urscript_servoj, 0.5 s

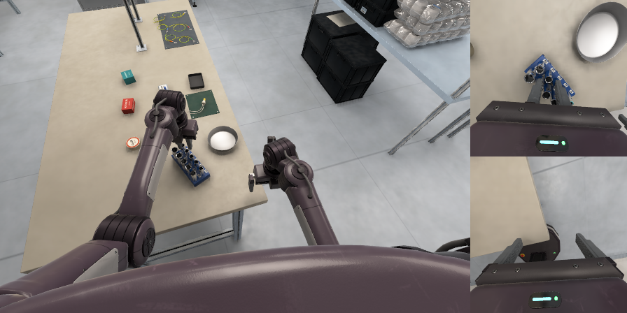R joints -7 0 -7 103 -12 -96 19, 413 -162 60, 0 0 -100, 0 -100 0, 110. L joints 29 -6 -10 65 -4 -94 2, 589 110 100, 0 0 -100, -23 -97 0, 25. Torso joints 850. Camera 124 -9 747, 52 -7 -85, -13 -99 0
servoj([-0.1153, -0.0083, -0.1227, 1.7925, -0.2058, -1.6789, 0.3267]) # right
rq_move(0) # right
servoj([0.5091, -0.1063, -0.1799, 1.1364, -0.0682, -1.6473, 0.0408]) # left
rq_move(196) # left
set_torso([0.850])

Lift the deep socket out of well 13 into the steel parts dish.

servoj([-0.1150, -0.0076, -0.1229, 1.7893, -0.2057, -1.6767, 0.3268]) # right
servoj([0.5046, -0.1038, -0.1844, 1.0974, -0.0669, -1.6045, 0.0424]) # left
